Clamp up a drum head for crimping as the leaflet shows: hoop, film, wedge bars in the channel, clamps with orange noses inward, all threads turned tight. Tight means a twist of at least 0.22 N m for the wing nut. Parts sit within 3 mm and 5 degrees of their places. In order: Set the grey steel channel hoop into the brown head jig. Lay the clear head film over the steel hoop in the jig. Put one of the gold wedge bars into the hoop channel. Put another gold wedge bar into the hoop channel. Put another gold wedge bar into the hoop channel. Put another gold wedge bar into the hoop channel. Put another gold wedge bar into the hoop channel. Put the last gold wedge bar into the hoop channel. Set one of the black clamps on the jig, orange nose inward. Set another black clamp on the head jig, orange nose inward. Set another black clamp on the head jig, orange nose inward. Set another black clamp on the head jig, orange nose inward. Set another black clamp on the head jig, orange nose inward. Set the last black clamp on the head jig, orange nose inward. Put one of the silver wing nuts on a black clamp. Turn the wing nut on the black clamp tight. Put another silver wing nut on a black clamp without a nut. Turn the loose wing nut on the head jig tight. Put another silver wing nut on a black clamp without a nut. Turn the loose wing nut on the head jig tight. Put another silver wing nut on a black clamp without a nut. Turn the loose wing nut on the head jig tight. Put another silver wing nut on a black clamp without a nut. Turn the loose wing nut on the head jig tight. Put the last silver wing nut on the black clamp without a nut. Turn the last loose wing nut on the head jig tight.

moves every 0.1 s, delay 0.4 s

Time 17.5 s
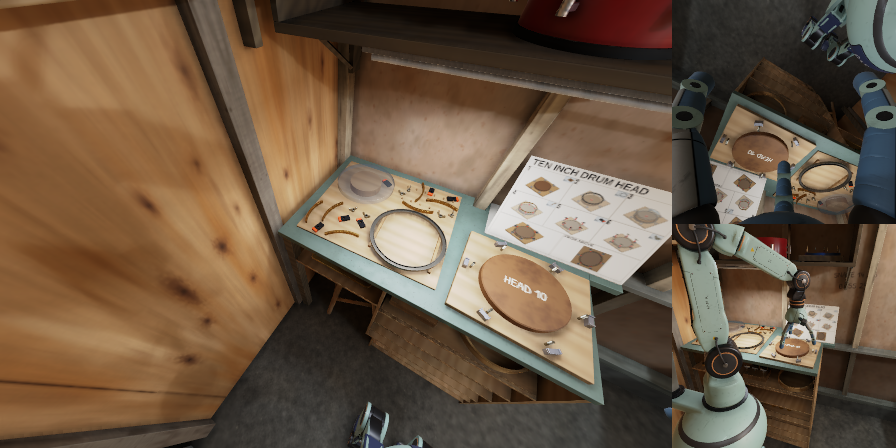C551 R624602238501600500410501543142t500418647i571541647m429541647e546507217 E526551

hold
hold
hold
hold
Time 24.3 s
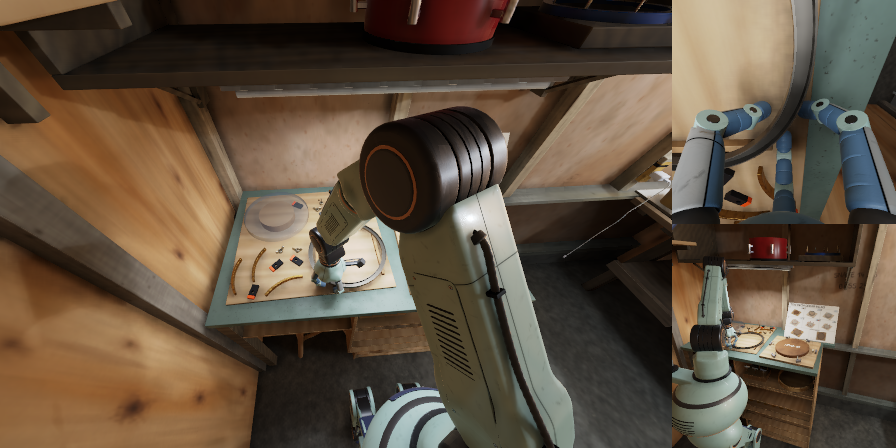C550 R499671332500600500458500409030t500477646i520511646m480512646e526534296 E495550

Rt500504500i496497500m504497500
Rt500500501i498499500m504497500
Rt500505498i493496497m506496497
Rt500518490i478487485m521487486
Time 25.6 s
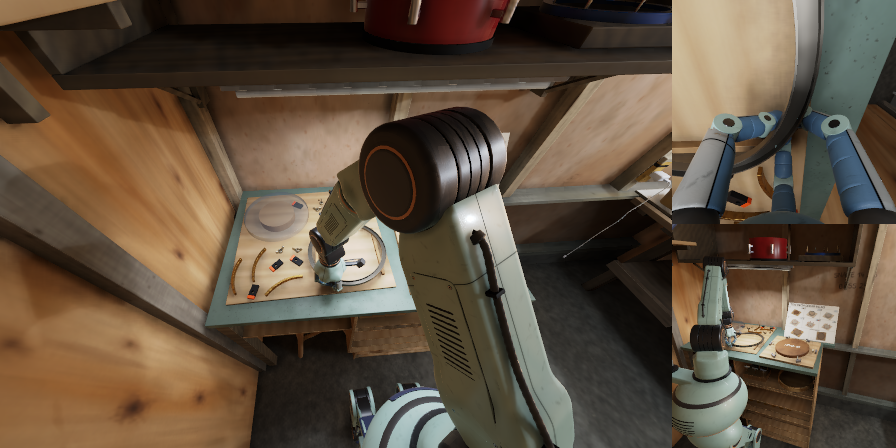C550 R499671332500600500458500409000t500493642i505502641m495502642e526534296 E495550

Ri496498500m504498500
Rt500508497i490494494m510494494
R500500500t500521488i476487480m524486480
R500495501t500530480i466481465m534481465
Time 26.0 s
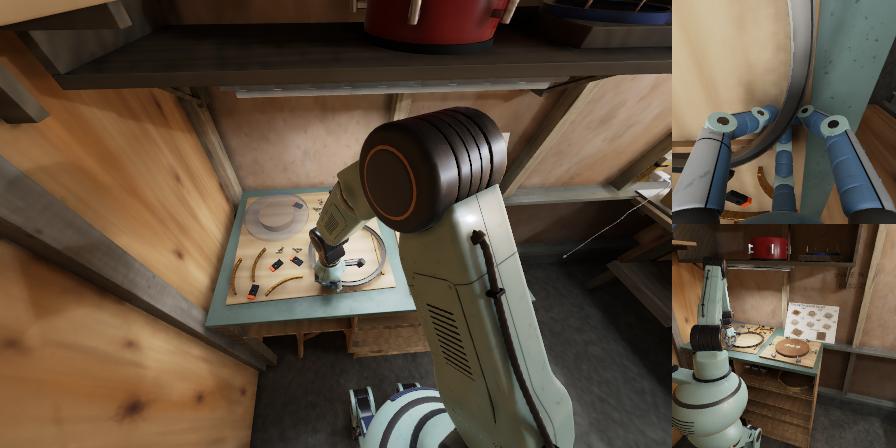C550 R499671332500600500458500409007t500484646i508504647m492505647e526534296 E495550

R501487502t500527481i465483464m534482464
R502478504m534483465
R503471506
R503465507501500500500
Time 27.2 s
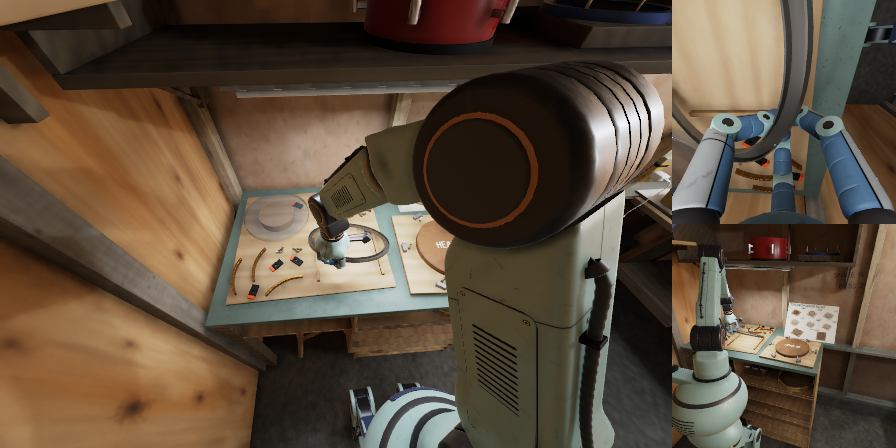C550 R503642339503600507458508410000t500491643i505500644m495500644e536520281 E495550

R512471526515500493500
R513474529515500492500
R514476530516500492500
R515479531516500493500t500493503i499502502m501502502
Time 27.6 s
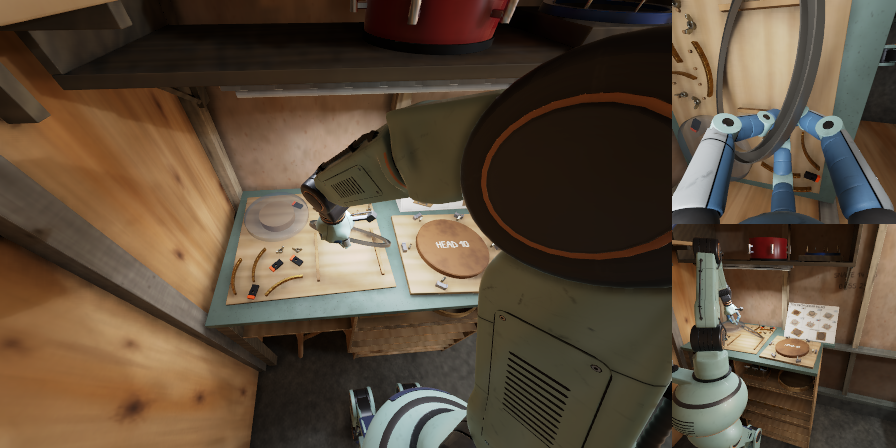C550 R506629347511596525459528413000t500491643i505500644m495500644e539516274 E495550

R516482533516500493500t500504498i488496493m512495493
R516486535515500492500t500516490i474488479m525487479
R515487535515500492500t500527481i464482462m536481462
R513484530512500494500i465482464m535482464
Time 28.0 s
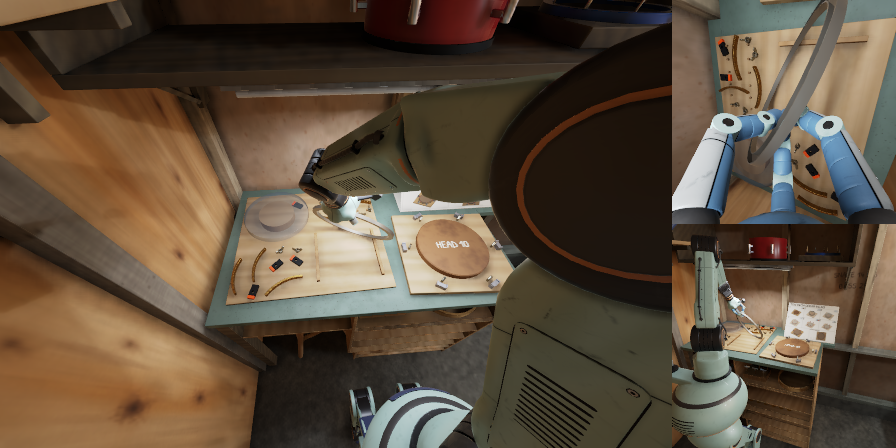C550 R513615362523584549464554424000t500491643i505500645m495500645e541515272 E495550

R512479523508500497500
R513476517504500498500
R517475512502501499500
R527483507500503500500t500524483
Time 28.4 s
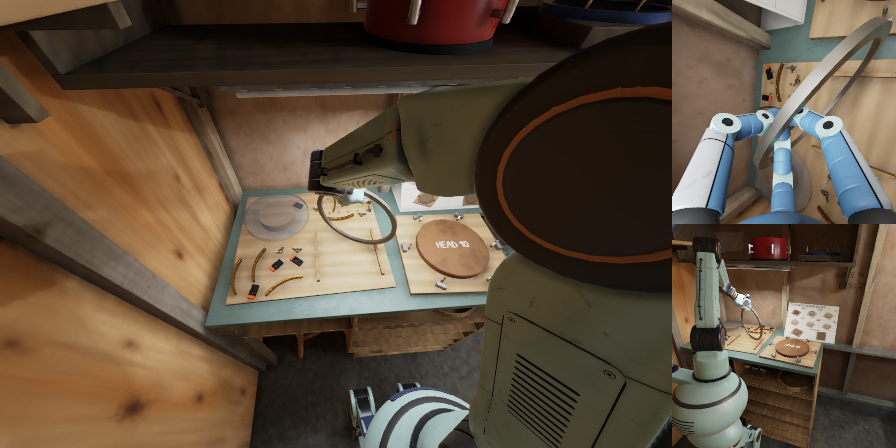C550 R519609376530571564470571436000t500491643i505500645m495501645e540516275 E495550

R537491503499505501500
R544496501499507501500
R547498500500507500500
R548499500499507500500
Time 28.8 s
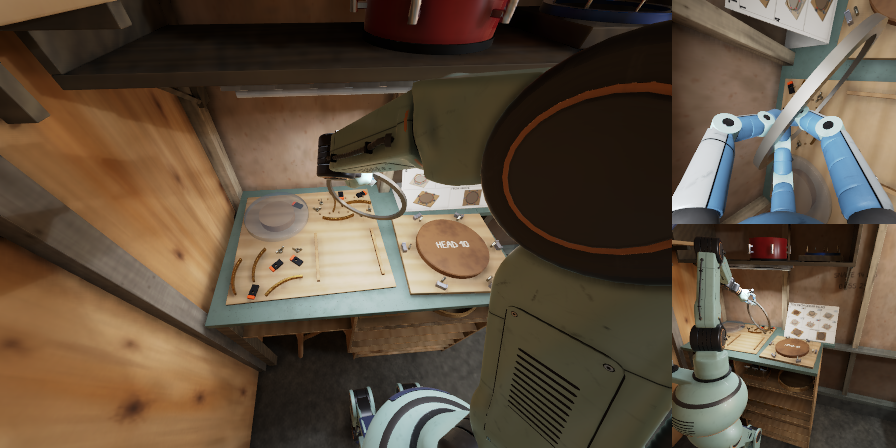C550 R527598385533565569472576442000t500492643i505500645m495501645e543515274 E495550

R549499500499507500500
R549498500500508500500
R549498500500508500500
R548499500499507500500
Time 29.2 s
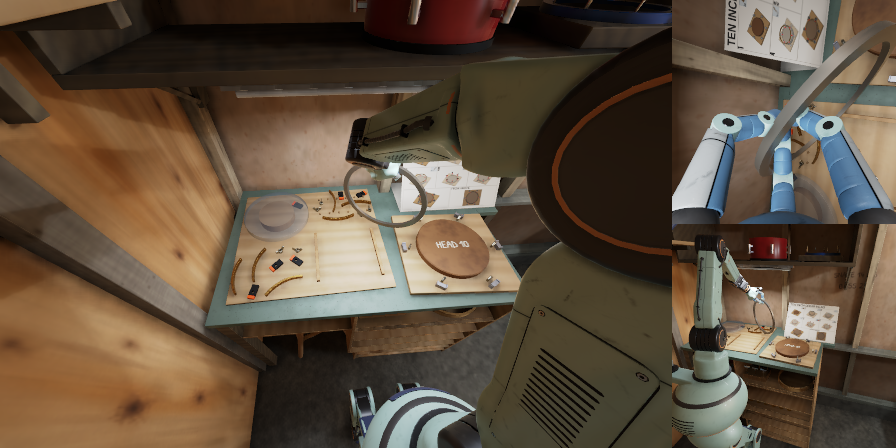C550 R544596385538566565466575443000t500492643i505501645m495501645e547514272 E495550

R548499500499507500500
R549498501500508500500
R549498501501507499500
R549499500500507499500
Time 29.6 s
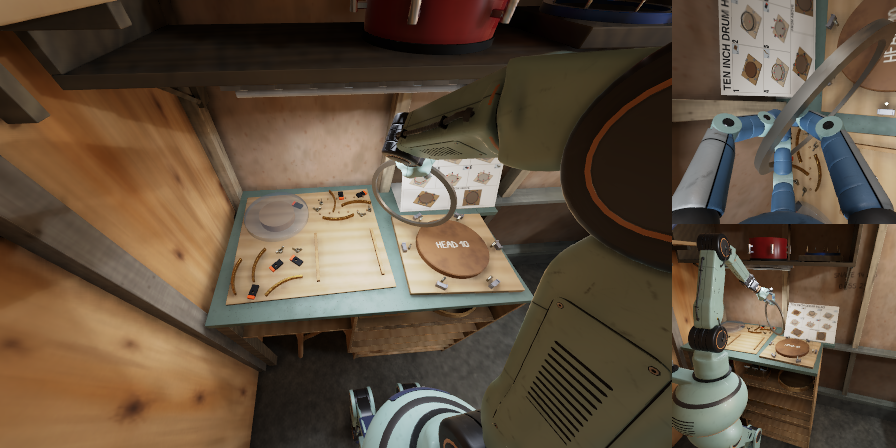C550 R567596385544567560459574447000t500492643i505501645m495501645e552514272 E495550

R548499500500508499500
R548498501501507499500
R548499501501507499500
R548499500501507499500
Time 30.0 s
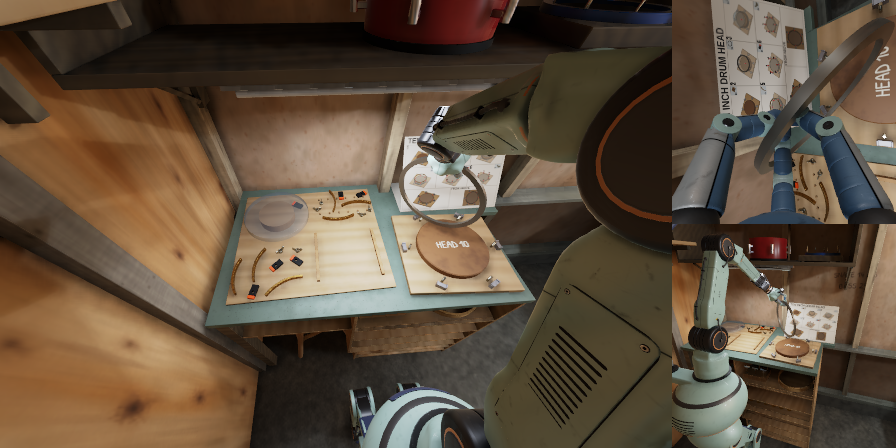C550 R591596385551567554453574452000t500492643i505501645m495501645e557515275 E495550

R548498500501507499500
R546498500500507499500
R542498501501507498500
R536499501501506498500
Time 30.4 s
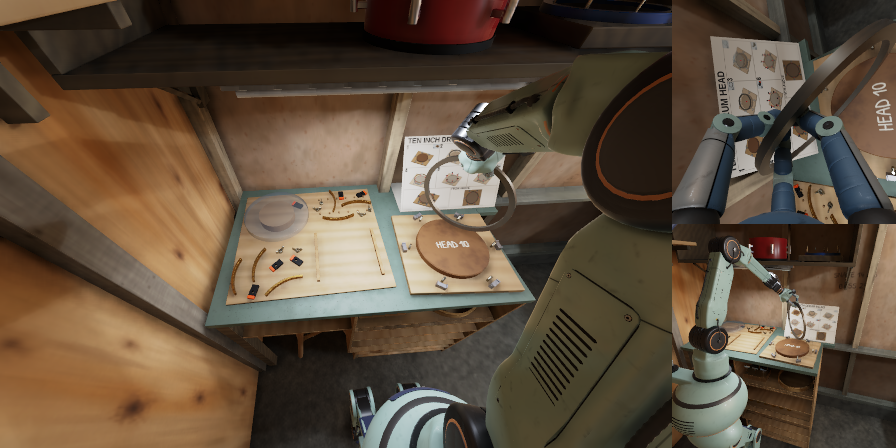C550 R610595386556567549449575457000t500492643i505501645m495501645e561516278 E495550

R529499500501504499500
R521499500501503499500
R513499500
R506499500
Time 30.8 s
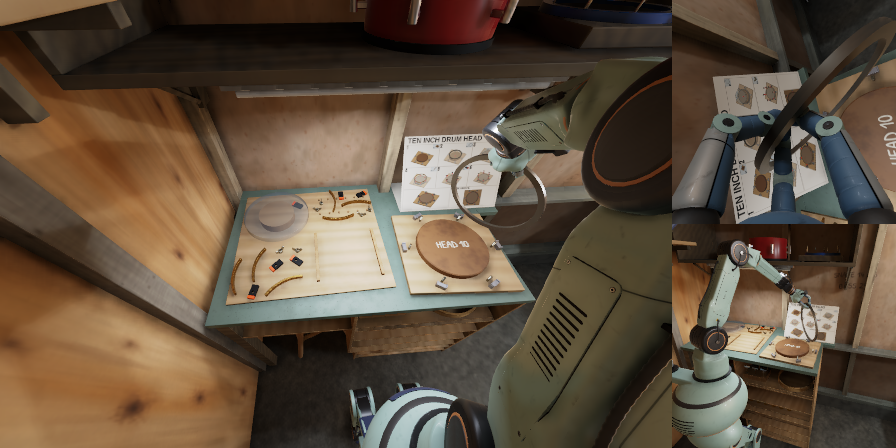C550 R633595386563565542446576463000t500492643i505501645m495501645e568520284 E495550

hold
hold
hold
R499507501
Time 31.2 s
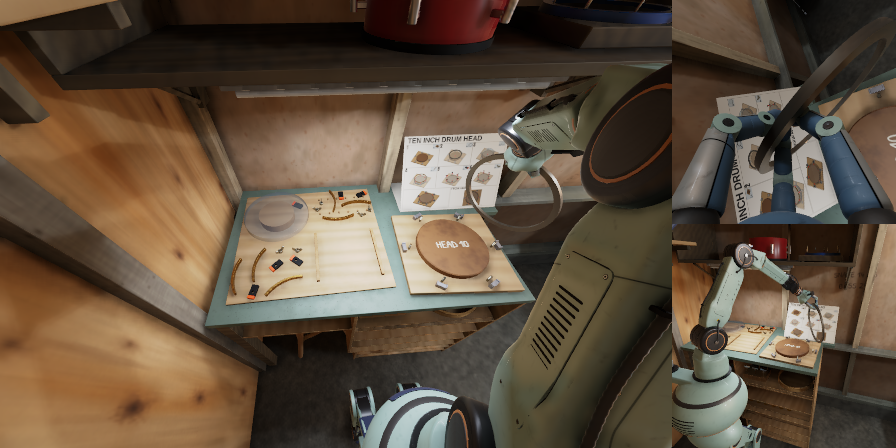C550 R641595386565565541445576466000t500492643i505501645m495501645e571522286 E495550

R498515501
R496519501
R493519499
R485513493
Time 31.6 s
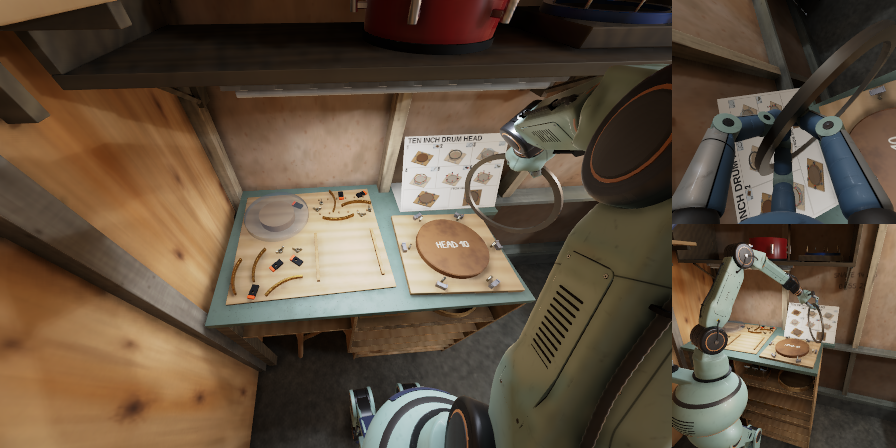C550 R641595386565564541445577466000t500492643i505501645m495501645e571522286 E495550

R476505487
R471501482
R469503480
R467509478
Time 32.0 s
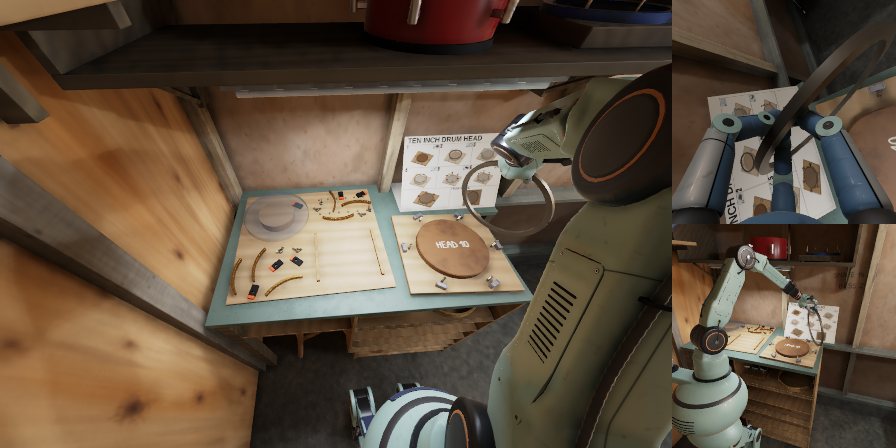C550 R640603386565564541445577466000t500492643i505501645m495501645e571523288 E495550

R465515478
R465520478
R465524478
R466527479
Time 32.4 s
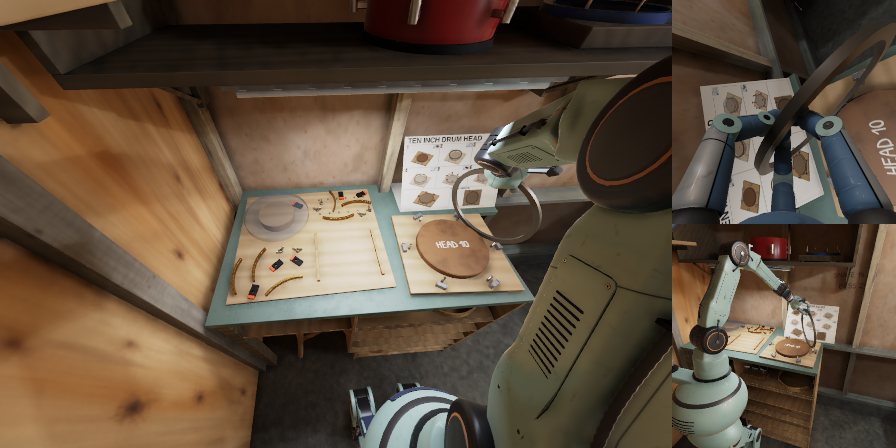C550 R626605378565564541446577466000t500492643i505501645m495501645e564518281 E495550

R467529479
R469532480499501500500
R472534482
R474536484
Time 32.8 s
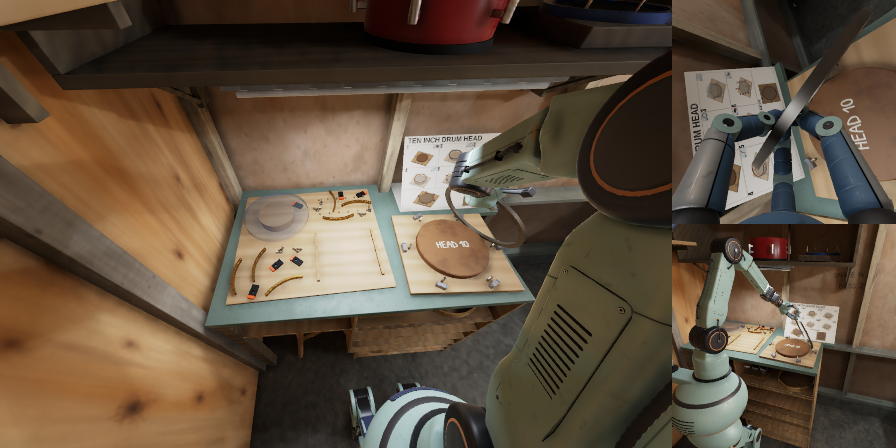C550 R611614368565564541446577466000t500492643i505501645m495501645e559517279 E495550

R476537485
R480536487
R484535489
R487533491
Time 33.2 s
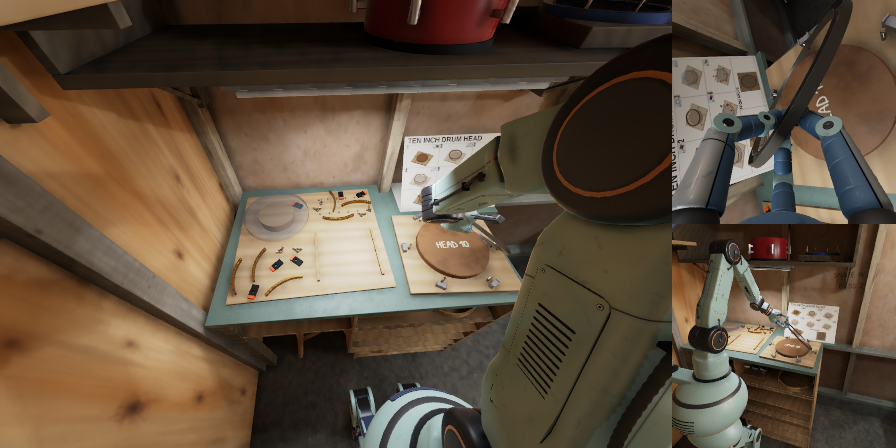C550 R599627361565564541446577466000t500492643i505501645m495501645e556518282 E495550

R489531493
R491524495
R494516496
R497508497
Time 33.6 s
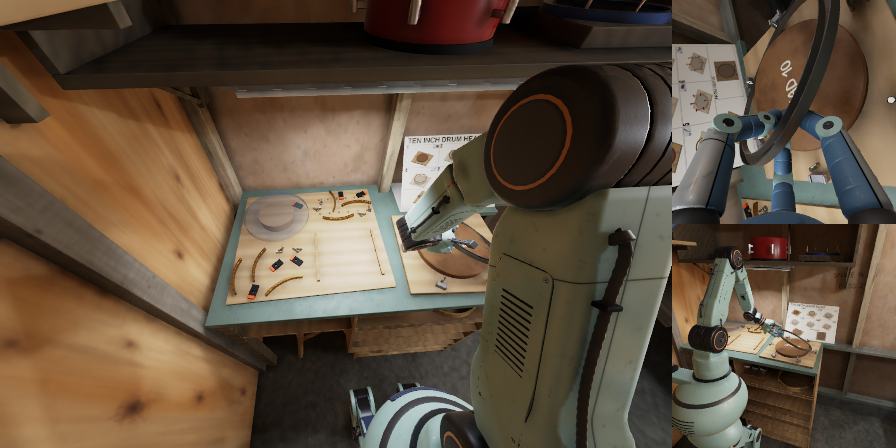C550 R589645355565564540446577466000t500492643i505501645m495501645e551527295 E495550

hold
R500500500
hold
R500501500
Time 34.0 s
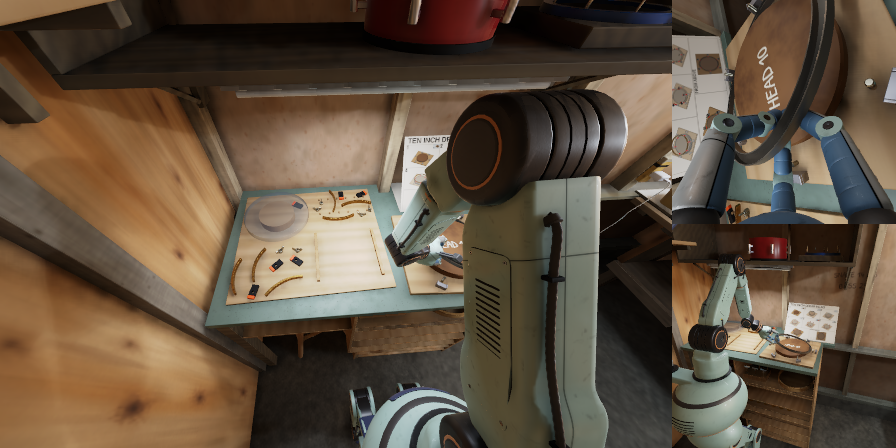C550 R586654353565564540445577466000t500492643i505500645m495501645e549532300 E495550

R498504499
R496508499t500523484i466483465m534482465
R496509499t500514490i476488478m524488478
R496508499t500496500i499502495m501501495
R496506498t500482503i517512501m483512501
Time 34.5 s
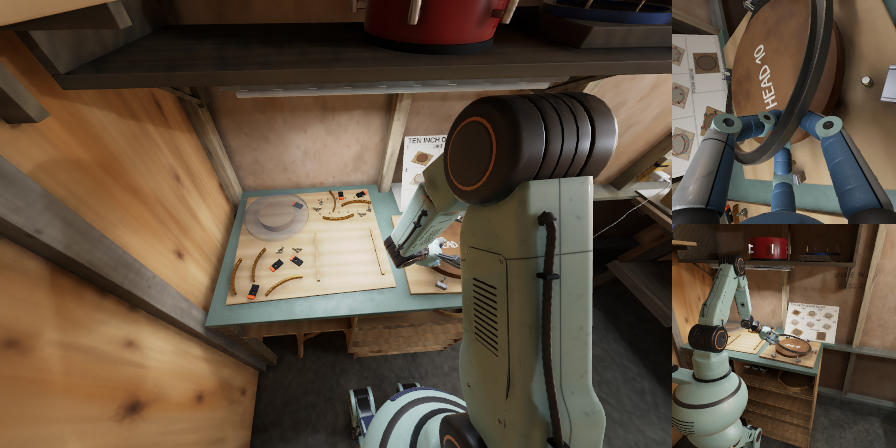C550 R585655353565564540445577466000t500492643i505500645m495501645e549533301 E495550

R496503498t500481504i520514502m479514502
R497502498i517511504m480512504
R497501498i512507502m486508502
R497501498i507504501m491505501
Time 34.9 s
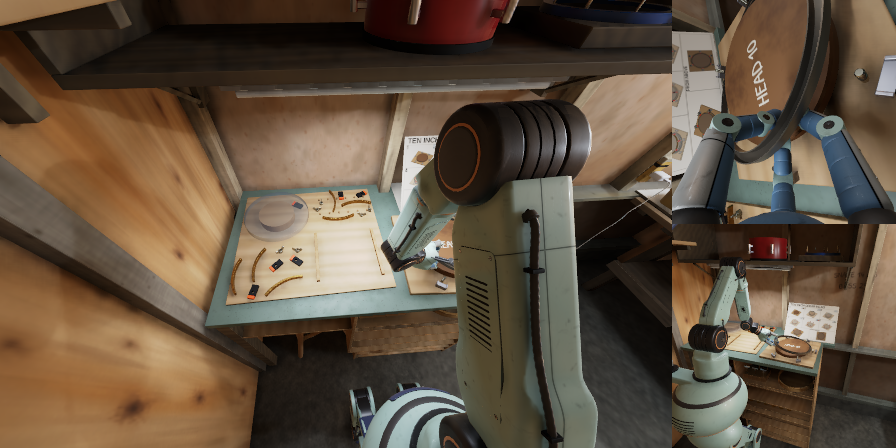C550 R584659352565564540445577466000t500490643i506502643m494502644e547535304 E495550

R497501498m499500500
R498503498i502500500m503498500
R499505499
R500506500i499498500m504498500
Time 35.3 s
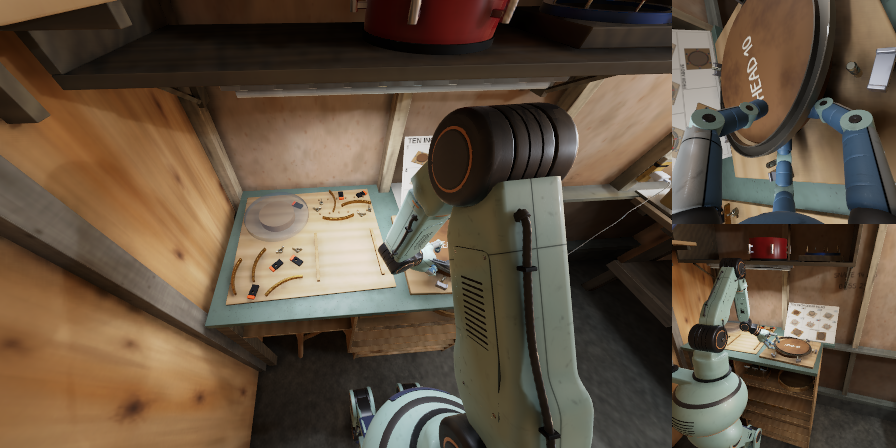C550 R582660352565564541445577466041t500472647i524515647m475515647e546536304 E495550

R500506500i498497500m503498500
R500506500i497497499m503498499
R499506500i497497499m502498499
R500506500i497497499
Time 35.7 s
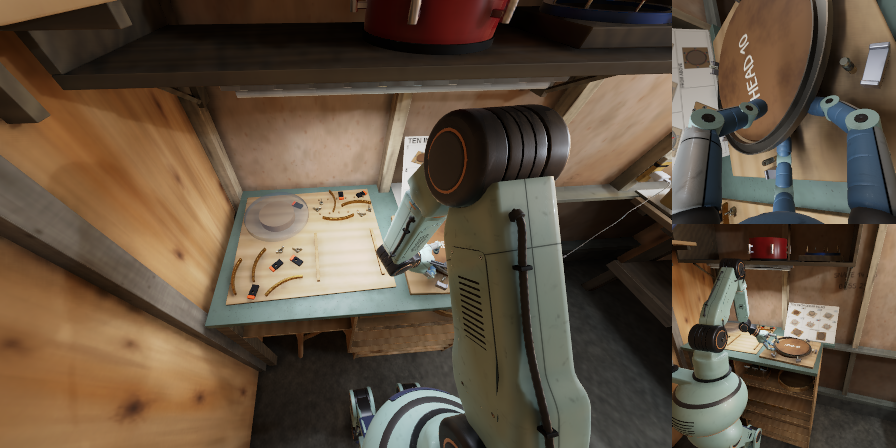C550 R581662351565564540445577466045t500472647i528517647m474515647e546537306 E495550

R500505500
R497503498i498498500
R494501496i499500500m499500500
R493500496
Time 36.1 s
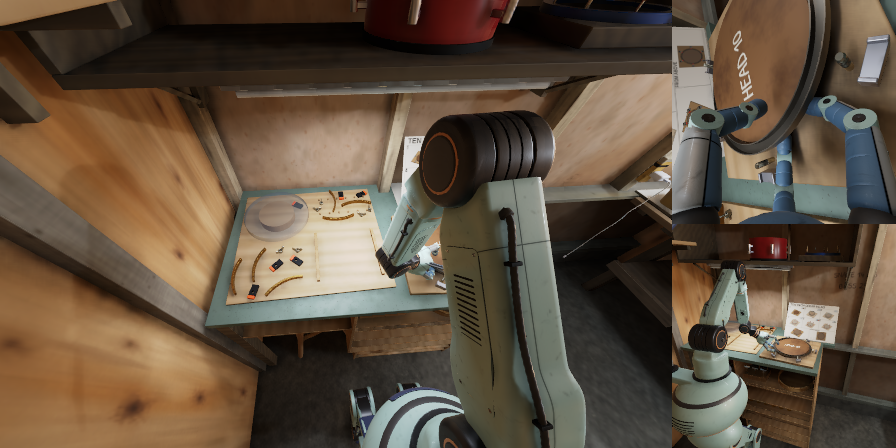C550 R581664351565564540445577466041t500472647i526515647m476514647e545540308 E495550

R493500496i500501500
R494500496
R494500496
R492497495
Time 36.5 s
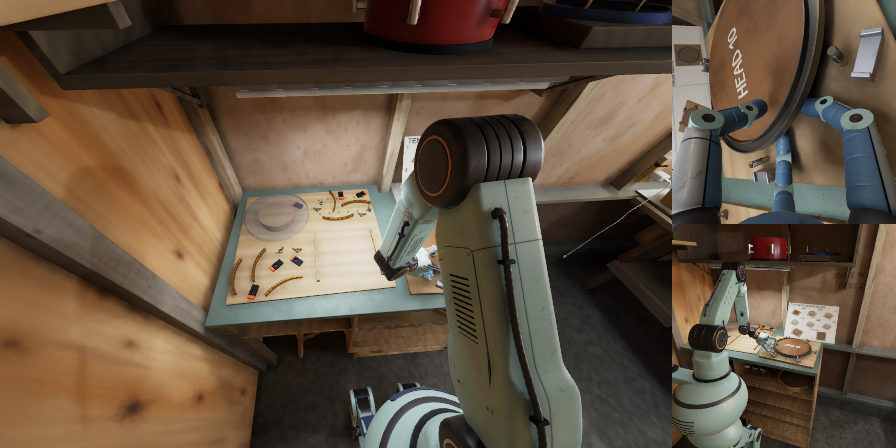C550 R580666350565564541445577466039t500472647i524513646m476513646e544540308 E495550

R491492494
R491481494
R492474495
R495482497
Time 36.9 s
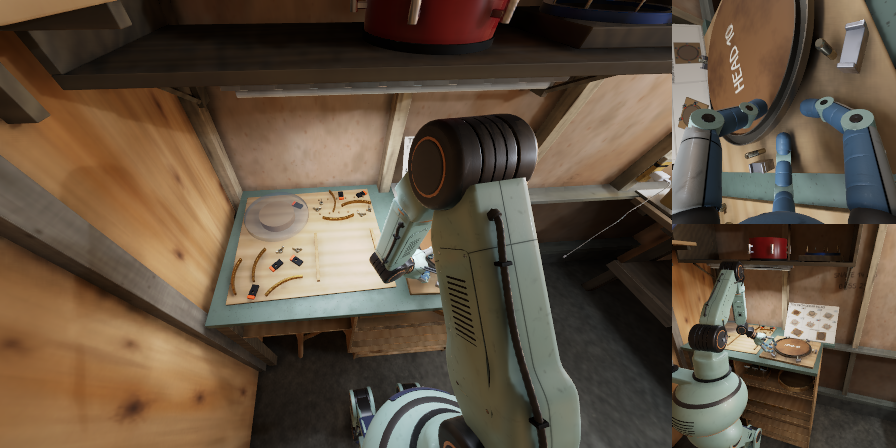C550 R577666348565564541445577466040t500472647i524514646m476514646e542540307 E495550

R498494499
hold
hold
R509500506
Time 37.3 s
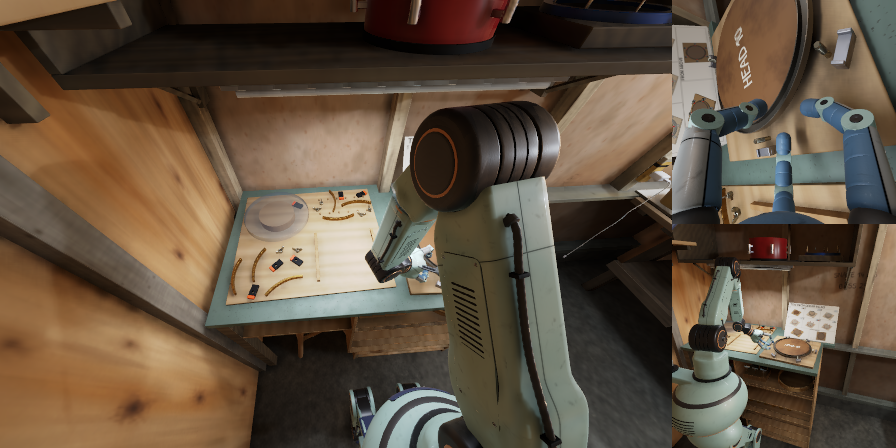C550 R573657346565564541445577466040t500472647i524514646m476514646e541532300 E495550

R518501512
R521503514
R519504512
R512506508
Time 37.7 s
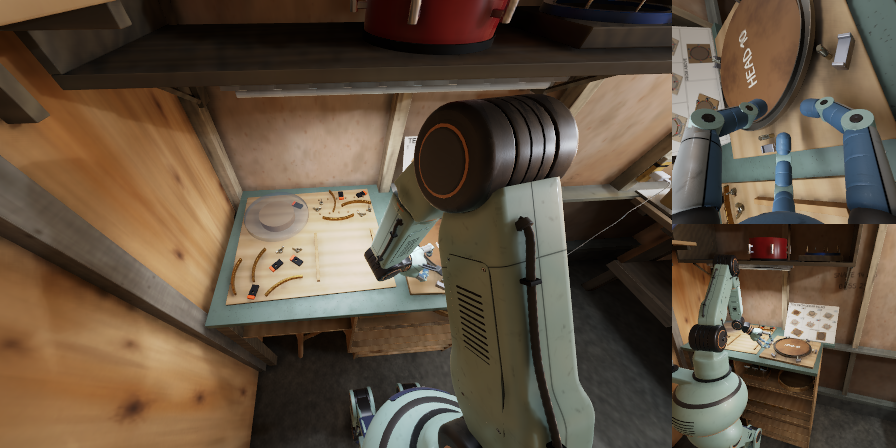C550 R573657345565564540445577466040t500472647i524514646m476514646e541532299 E495550

R505507503
R501505500
R500503500m500501501
R500503500i500502501m500502501
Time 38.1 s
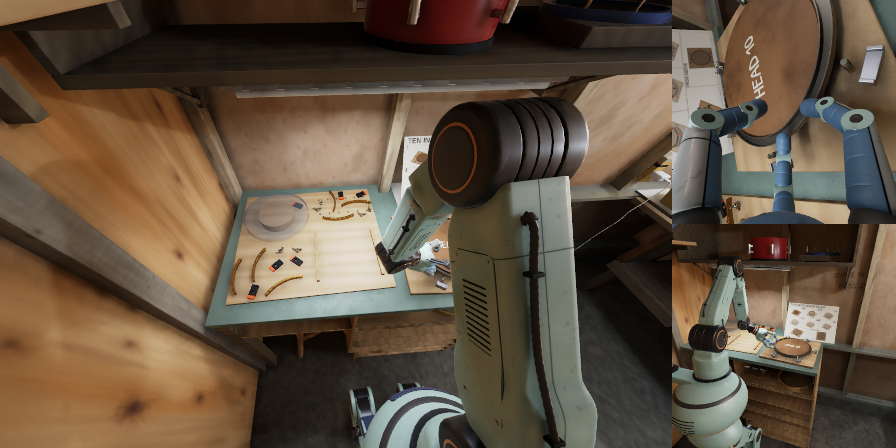C550 R581658351565564540445577466040t500472647i524514646m476514646e546534302 E495550

R499503499m500503501
Ri500504501m500504501
R500503500i500502500
R499502499i500500499m499500500
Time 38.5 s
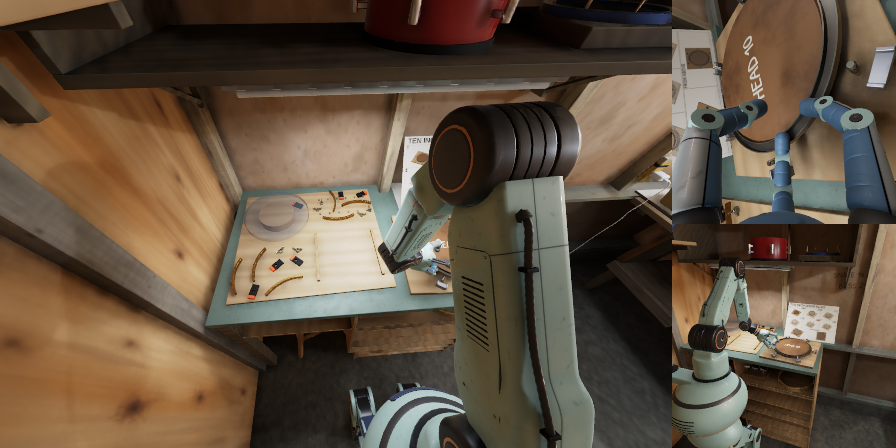C550 R582659352565564541445577466038t500472647i524512646m476511646e546535304 E495550

Ri500499500
R498496499
R496491497
R490489493
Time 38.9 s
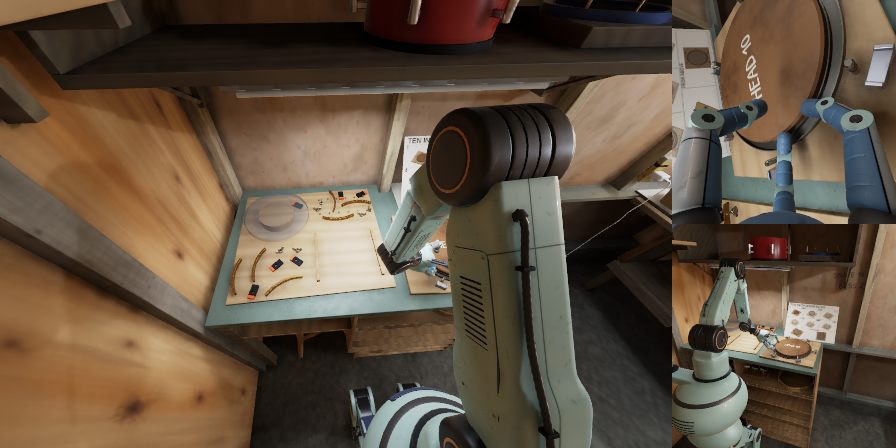C550 R582661351565564540445577466040t500472647i524515647m476515647e546536305 E495550

R485490491
R489495494
hold
hold
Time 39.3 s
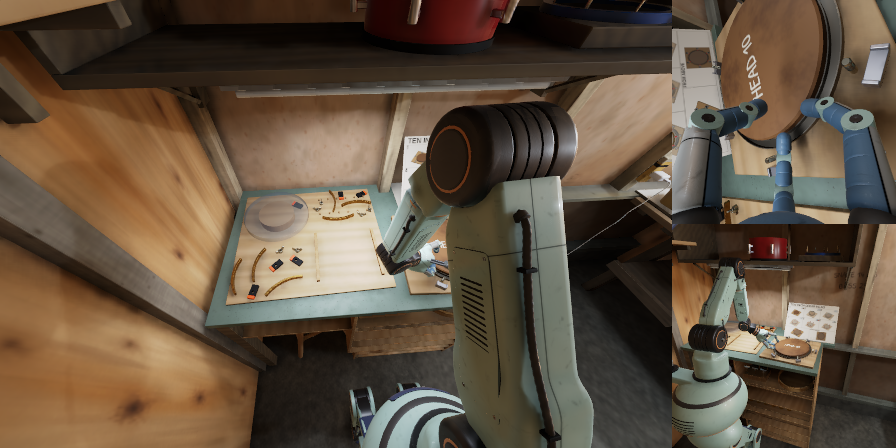C550 R581659351565564540445577466040t500472647i524514647m475514647e546535303 E495550

hold
R500495500t500497500i503501500m498501500
R500490500
R500493499
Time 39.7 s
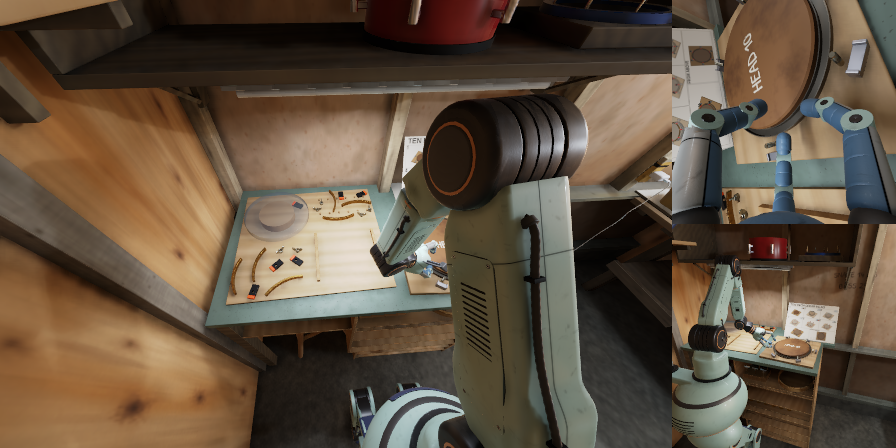C550 R576656348565564541445577466040t500472647i524514647m475514647e543532300 E495550

Ri501501500m499501500
hold
hold
B496501500
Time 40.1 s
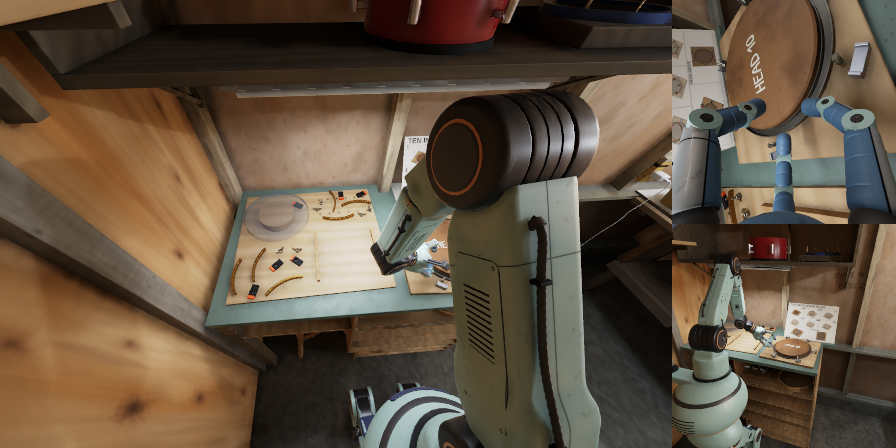C550 R577654348565564540445577466044t500470647i526515647m474515647e544531298 E495550

B483501500
B468502500
B459503500
B461503500
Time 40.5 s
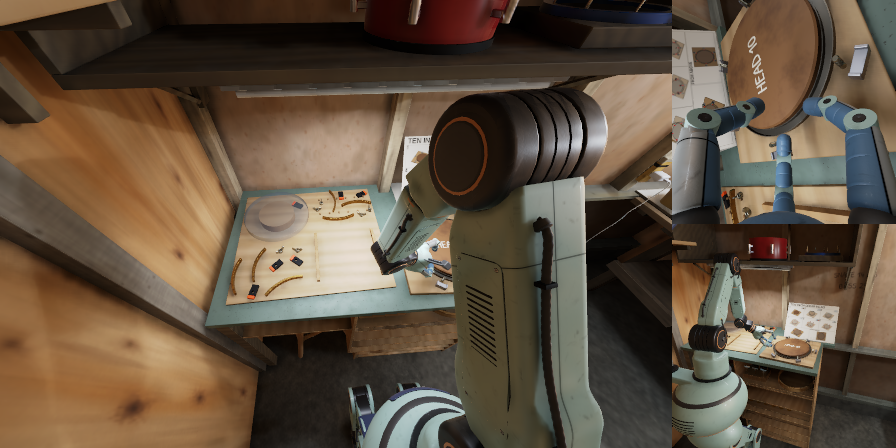C550 R576654348565564540445577466046t500469647i527515647m473516647e544530298 E495550

B472502500
hold
hold
R499500504 B500500500
